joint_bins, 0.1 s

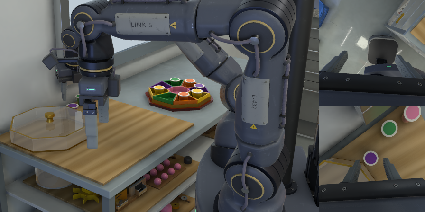R joints -6 46 -38 68 -3 54 42, 592 -421 83, 13 -22 -97, -87 -50 0, 52. L joints -23 6 -6 96 -19 84 20, 386 199 265, 0 0 -100, 0 -100 0, 110. Torso joints 508. Base. Camera 202 1103 705, 6 -92 -39, -100 -7 2

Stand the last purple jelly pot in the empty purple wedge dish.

128 129 128 128 128 127 128 120 128 128 128 128 128 128 128 255 128 128 128 128
